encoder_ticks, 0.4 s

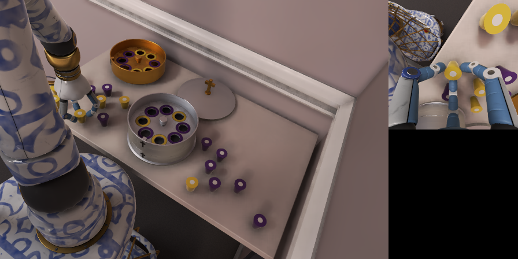R joints -63 12 -20 133 7 35 31, 292 223 38, 1 0 -100, 99 10 1, 33, tips 0 -25 146, 21 12 146, -21 12 145. Torso joints 449. Base. Camera -44 -277 664, 60 23 -77, 51 -85 14
1332,2187,1817,3562,2127,2449,2405,33,0,-25,146,21,12,146,-21,12,145,449,0,0,2048

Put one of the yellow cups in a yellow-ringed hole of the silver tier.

1332,2155,1805,3558,2107,2483,2426,30,0,-24,146,20,12,147,-18,10,146,449,0,0,2048
